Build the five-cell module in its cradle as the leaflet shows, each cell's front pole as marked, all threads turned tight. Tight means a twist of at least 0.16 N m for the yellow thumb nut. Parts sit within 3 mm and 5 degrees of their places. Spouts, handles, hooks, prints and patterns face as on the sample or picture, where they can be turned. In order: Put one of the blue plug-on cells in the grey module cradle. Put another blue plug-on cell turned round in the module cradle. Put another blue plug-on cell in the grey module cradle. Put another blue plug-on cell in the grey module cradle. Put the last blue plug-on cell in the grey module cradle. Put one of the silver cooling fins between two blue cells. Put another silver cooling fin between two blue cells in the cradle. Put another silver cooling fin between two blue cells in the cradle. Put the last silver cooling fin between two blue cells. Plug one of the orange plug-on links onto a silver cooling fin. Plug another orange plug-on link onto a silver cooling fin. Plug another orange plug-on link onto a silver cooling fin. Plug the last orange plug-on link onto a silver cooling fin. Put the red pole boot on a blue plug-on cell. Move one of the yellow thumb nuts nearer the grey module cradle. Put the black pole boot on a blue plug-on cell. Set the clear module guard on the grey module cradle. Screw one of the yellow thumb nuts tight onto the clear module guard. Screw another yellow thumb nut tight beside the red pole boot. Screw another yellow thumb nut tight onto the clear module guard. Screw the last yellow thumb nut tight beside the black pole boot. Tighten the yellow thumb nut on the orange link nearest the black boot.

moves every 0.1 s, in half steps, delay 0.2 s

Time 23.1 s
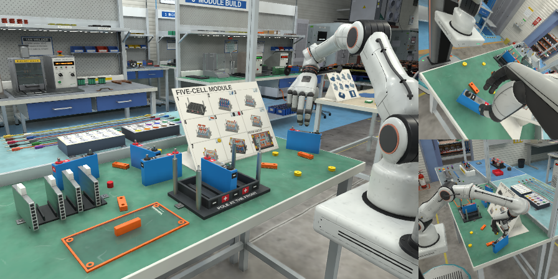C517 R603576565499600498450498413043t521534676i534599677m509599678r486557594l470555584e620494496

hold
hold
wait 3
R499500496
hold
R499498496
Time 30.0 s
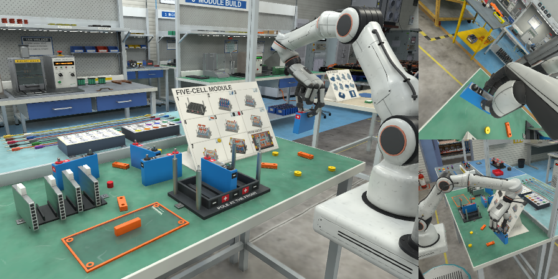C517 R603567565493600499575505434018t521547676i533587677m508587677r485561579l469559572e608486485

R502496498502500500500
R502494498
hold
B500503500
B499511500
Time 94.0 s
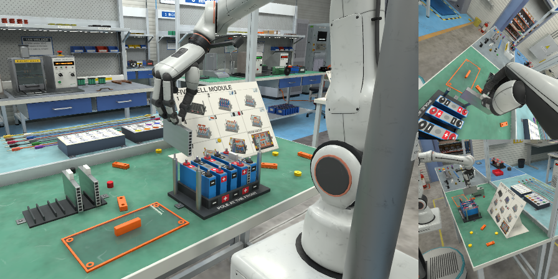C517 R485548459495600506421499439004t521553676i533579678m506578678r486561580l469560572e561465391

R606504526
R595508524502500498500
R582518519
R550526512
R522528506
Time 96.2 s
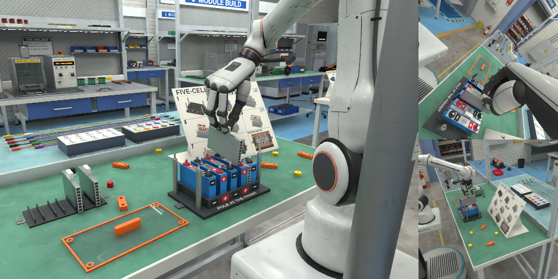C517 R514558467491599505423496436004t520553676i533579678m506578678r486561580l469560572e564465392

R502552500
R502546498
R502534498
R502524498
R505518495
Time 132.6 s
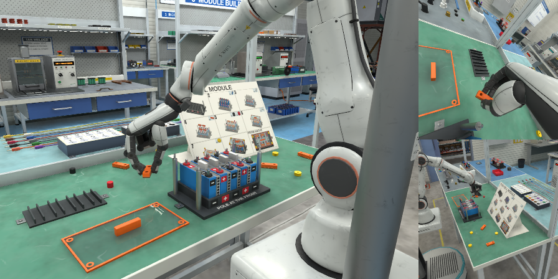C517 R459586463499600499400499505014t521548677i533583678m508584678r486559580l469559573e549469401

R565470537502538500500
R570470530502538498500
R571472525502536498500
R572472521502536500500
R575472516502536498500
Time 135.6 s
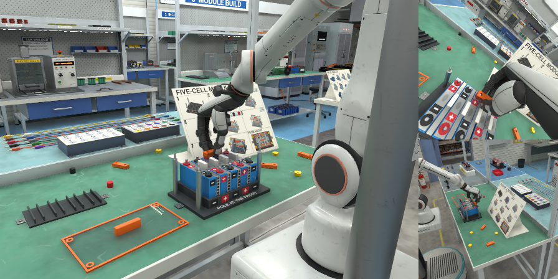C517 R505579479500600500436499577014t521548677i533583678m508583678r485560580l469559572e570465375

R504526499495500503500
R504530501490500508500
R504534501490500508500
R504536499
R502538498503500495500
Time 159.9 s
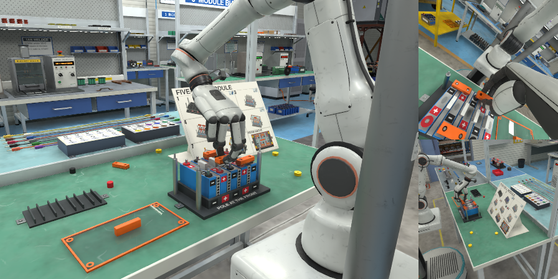C517 R513573452501600499562498422013t521549677i535584678m509585678r485560579l469560572e548469403

R502510500
R502508500
R502506500
R502506500
R502508500
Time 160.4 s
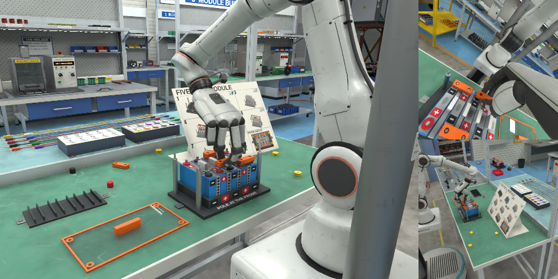C517 R513576453502600499560498420013t521549677i535584678m509585678r485560579l469560572e548470404

hold
Rt507542482i495477490r500501500
hold
hold
R502508500
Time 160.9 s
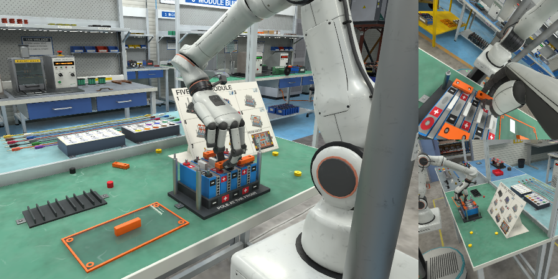C517 R513577452502600499560498420013t521549677i535583678m509585678r485561579l469560572e547470404

R502518500
R502522500
R502518500
R502522500503500495500
R500526498508500490500t505543481i495479492m499482491
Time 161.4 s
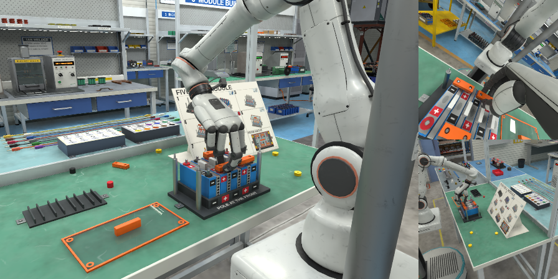C517 R513579452502600499560498420013t521549677i535583678m509585677r486561579l469560572e547470405

R500528498508500490500
R502532500
R504532501492500508500
R509534504482500520500
R509534504484500520500
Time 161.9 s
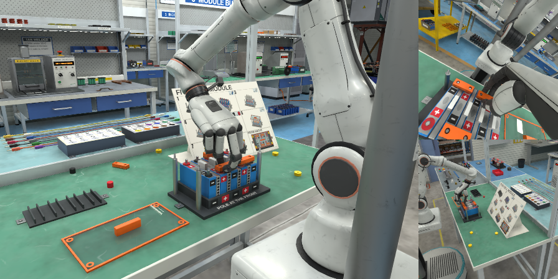C517 R513580452507600504560499420013t520550676i534584678m509585676r486561579l469560572e546470404

R507532503490500512500
R502532502495498505500
hold
hold
R500528498505498495500t503522493i498489497m500490497
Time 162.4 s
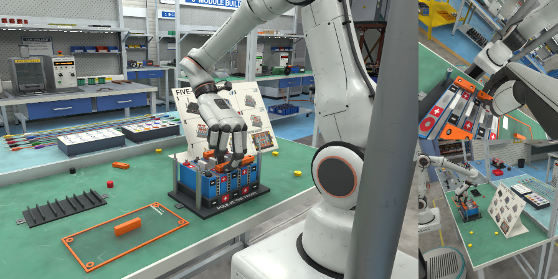C517 R514580453496600495560498420013t519549676i533583678m509585676r486561579l469560572e548470406

R497520497510498488500t500499500i500499500m500499500
R497514497506498490500i500501500m500501500
R500506500t500499500i500501500m500502500
R502500500t500498500i500502500m500502500
R502496500t500497500i500502500m500502500
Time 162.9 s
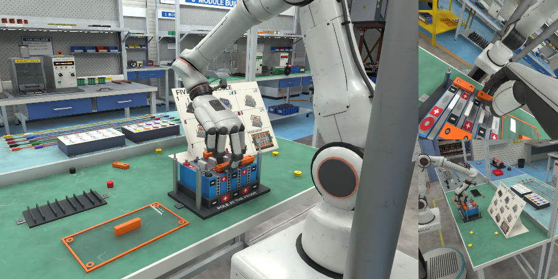C517 R513580452502600500560499420017t520547676i534585678m509587676r486561579l469560572e547471405

Rt500493500i500505500m500506501r500498505l501497503
Rt501493500l500498504
Rt502493500m500503501r500497510l501497508
Rt502493501m500499501r500499506l500500505
Rr500500505l501500503
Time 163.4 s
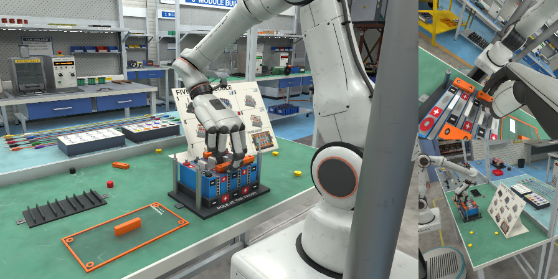C517 R513580452502600499560498420026t521544676i534591678m509593677r486559585l469557577e547470405

Rt501493502r500500503l501500502
R500498502r500500503l501500502
R500480502t501493502r500500503l500500502
R497460505500498500500t501490502i500503500m500503500r500499502l500500502
R484444512500490500500t500489501i500506500m500505500r500499502
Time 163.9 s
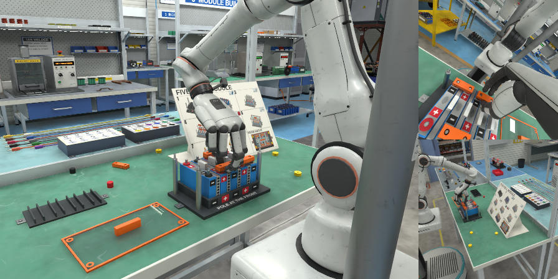C517 R513578452502600499560498420029t522541677i534591678m509591678r486558592l469557582e548470404

R471438519500480500500t499492500l501499502
R457462528500472500500t499500499
R448494534500466498500t499505499
R443512537500462498500
R443514537502462500500
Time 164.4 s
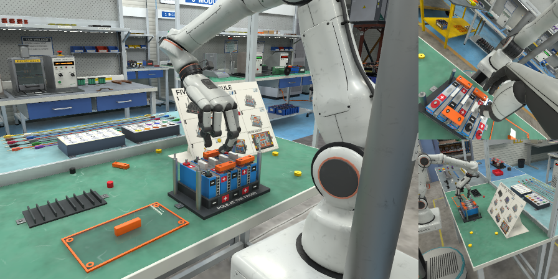C517 R506567457501600499573499432043t522532677i534597678m509596678r486557594l470556584e545470404

R445514539502462502500
R447512536500462502500
R447512536500462502500
R445514539503462503500
R445514539503464503500
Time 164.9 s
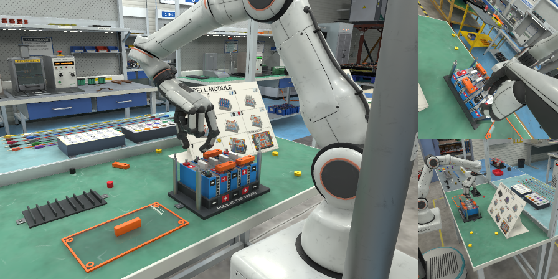C517 R490571468503600499592497462039t521536677i534597678m509596678r486557594l470556584e532477411

R445512539502462502500
R445512537502462502500
R445512537503462503500
R445512537501462504500
R445512539501462504500
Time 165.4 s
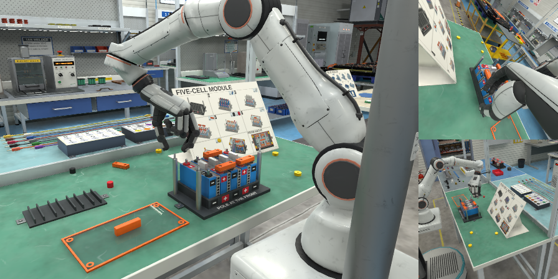C517 R474575478502600500600498496039t521536677i534597678m509596678r486557594l470556584e521485415

R445512541503462503500
R445510539503462503500
R445512539502462502500
R445512539502462502500
R445512539501462504500
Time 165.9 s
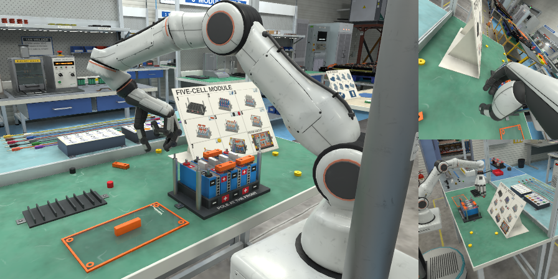C517 R459579489502600500595499532039t521536677i534597678m509596678r486557594l470556584e513493417

R445510539501462504500
R445510539501462504500
R445512539503462503500
R445512539503462503500
R445512539501462504500
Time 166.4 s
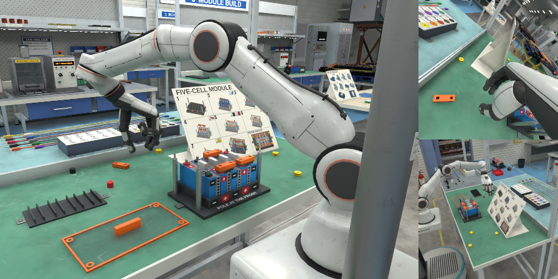C517 R443583499502600499578499563039t521536677i534597678m509596678r486557594l470556584e506501419

R443510541501462504500
R445512541503462503500
R447518538503464503500
R454522533501468504500
R470528521501478504500
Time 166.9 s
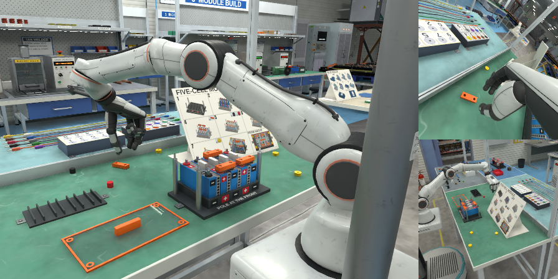C517 R428588510502600499551500586039t521536677i534597678m509596678r486557594l470556584e501511423

R488526509
R498516502
hold
hold
hold
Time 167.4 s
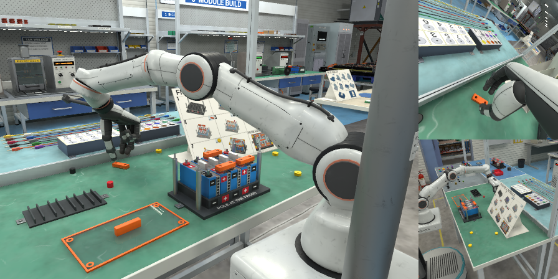C517 R422594513501600499540500592039t521536677i534597678m509596678r486557594l470556584e499517425

hold
R504516499
R504534501
R504542501
R504532501t500503500i500496500m500497500
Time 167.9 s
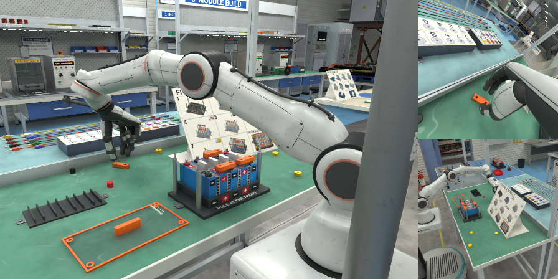C517 R422597514500600499540500592039t521536677i534597678m509596678r486557594l470556584e499516425

R504522499t500505500i500494500m500494500
R502516500t500505500i500494500
Rt500505500i500494500m500494500
Rt500505500i500494500m500494500
R504500499t500505500i500494500m500494500
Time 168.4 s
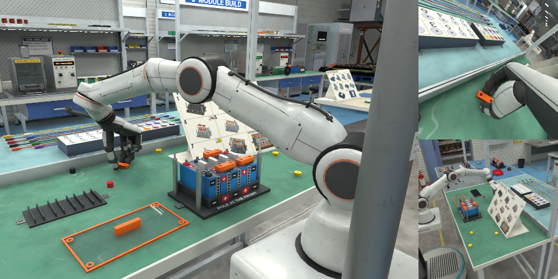C517 R422604514500600499540500592029t521541677i534591678m509591678r486557594l470556584e498519426

Rt500505500i500494500m500494500
Rt500506500i500494500m500494500
Rt500502499i500498499m500499499
Rt501517495i498493497m499493496r500500498l500500499
Rt503532488i497486494m499486493r500500496l501500496
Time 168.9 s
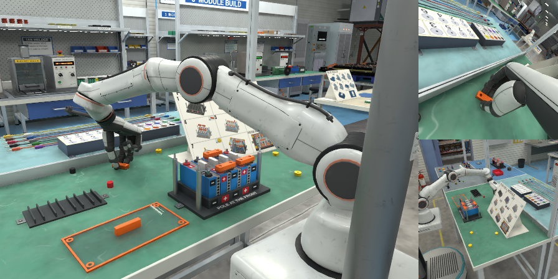C517 R422604514500600499540501592017t521545678i534583679m509583679r486557594l470556584e498519426

Rt505543482i496480492m499481490r500500496
Rt505541483r500500496l501501496
R504496499502498500500i496479492m498480490r500500496l501501496
R509482494500496500500r500500496
R516468488500494500500i497479492r500501496l500501497
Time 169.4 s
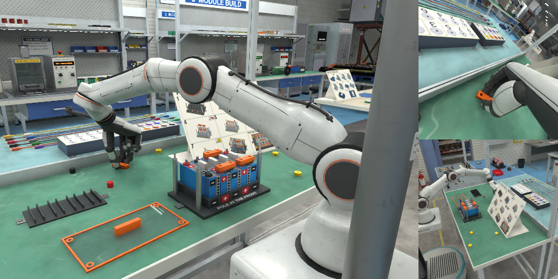C517 R422604514500600500540500592014t521548676i533583678m510583678r486557589l470556580e498519426

R529460481500488500500m500481491r500501496l500501497
R543468470500482500500
R552470464500478500500r500501496l500501497
R560468456500474500500
R569464450500470500500
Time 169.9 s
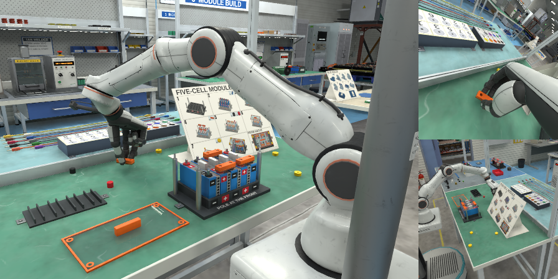C517 R429598509500600500529500596014t521547676i534582678m509583678r486558583l470558575e505504421

R576462446500468500500r499502498l500501499
R578462446500466500500
R580462446500466498500
R580462444498466498500r500502499
R580462444498466498500
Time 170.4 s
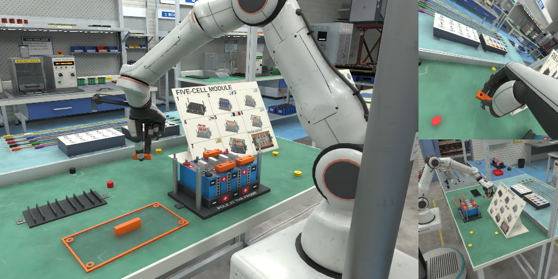C517 R448588495500600501498499600014t521547676i534582678m509583678r486560580l469559573e527479409

R580462446498466498500
R578462446498466498500
R578462446498466500500
R575462449498466500500
R571464452498468498500
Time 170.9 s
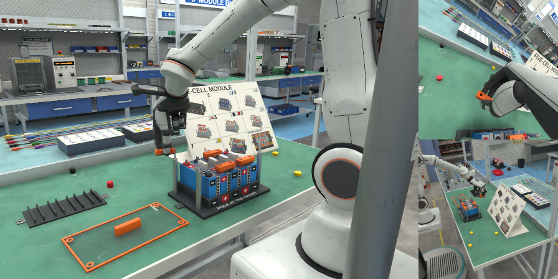C517 R471577479499600502463498593014t521547676i534582678m509583678r486561579l469559572e558465388

R565472453498470498500
R560482456498474498500
R548494467498478498500
R527510482
R509520496498496498500
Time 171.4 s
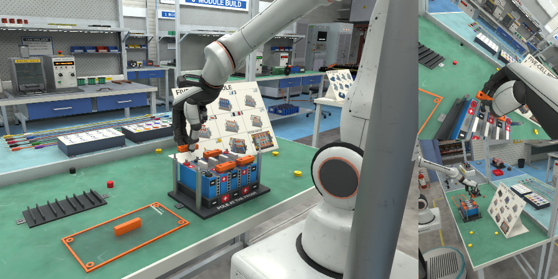C517 R487571468499600502441497581014t521547676i534582678m509583678r486561579l469559572e574465373

hold
R500502500
hold
hold
R498504500498502500500
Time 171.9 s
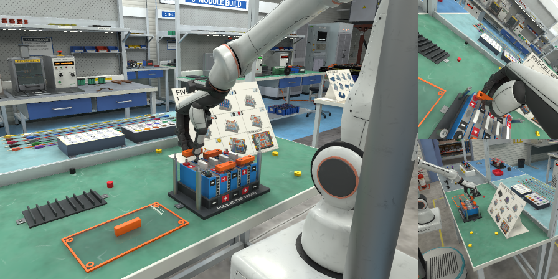C517 R489574466499600502438498578014t521547676i534582678m509583678r486561579l469559572e575466371

R498508500
R498508500
R500508498
R502508498
R502508500
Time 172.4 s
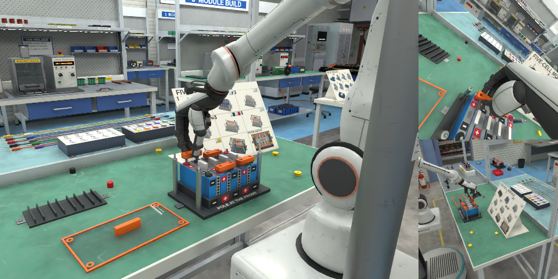C517 R489575466499600501439499579014t521547676i534582678m509583678r486561579l469559572e574465372

R502506502
R502506500
R500504500
hold
hold
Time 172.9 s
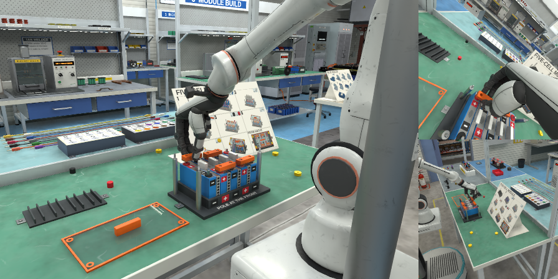C517 R489577466499600501439499579014t521547676i534582678m509583678r486561579l469559572e573465373

hold
R502508500
R502518500
R502522500
R502520500498500500500
R503524497495500505500
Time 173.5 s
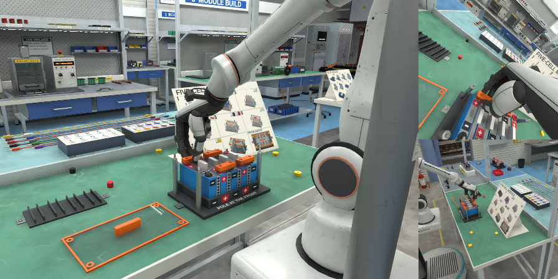C517 R489579466499600501439499579014t521547676i534582678m509583678r486561579l469559572e573465374

R504528501492500510500
R504532501492502508500
R504534499493502504500
R503536495499500496500
R501536494504500489500
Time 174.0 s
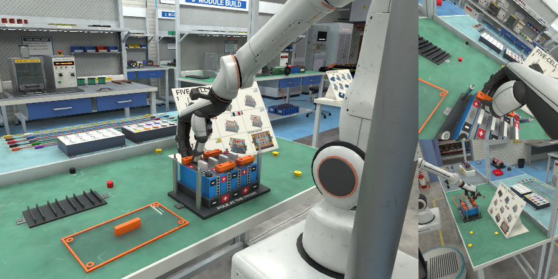C517 R489580467493600497439498579013t521547676i534581678m509582677r486561579l469559572e572465375

R498536492507500486500
R498538492507500486500
R499538494507500486500
R501536496506500489500
hold
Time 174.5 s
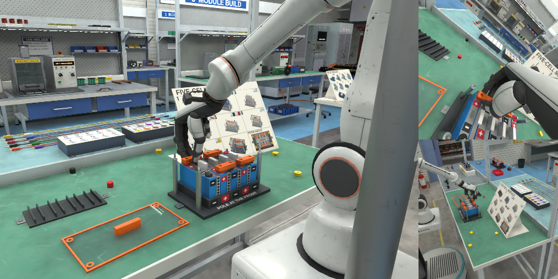C517 R488580466501600504439498579013t520546676i534580677m509581677r486561579l469559572e572465375

R503536497499500496500
hold
hold
R508530498495500503500t505538486i496484494m499484493
R510526500490500508500t502518495i498493498m500493497
